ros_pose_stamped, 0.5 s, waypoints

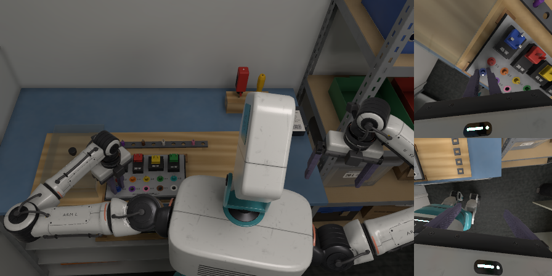R 240 -240 1213, 0 0 -100, 0 -100 0, 128. L 258 421 906, 0 0 -100, 85 -52 0, 21. Base. Camera -352 70 2030, 62 5 -78, 16 -98 7
right_pose: {position: {x: 0.2397, y: -0.2397, z: 1.2127}, orientation: {x: -1.000, y: 0.000, z: 0.000, w: 0.000}}
right_gripper: {position: 0.1280}
left_pose: {position: {x: 0.2577, y: 0.4213, z: 0.9062}, orientation: {x: -0.872, y: -0.489, z: 0.000, w: 0.001}}
left_gripper: {position: 0.0215}
base: {forward: 0.0000, left: 0.0000, turn_left: 0.000}

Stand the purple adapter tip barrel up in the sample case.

right_pose: {position: {x: 0.2396, y: -0.2398, z: 1.2128}, orientation: {x: -1.000, y: 0.000, z: 0.000, w: 0.000}}
left_pose: {position: {x: 0.2687, y: 0.4236, z: 0.9462}, orientation: {x: -0.872, y: -0.489, z: -0.001, w: 0.001}}
base: {forward: -0.0002, left: 0.0000, turn_left: 0.000}
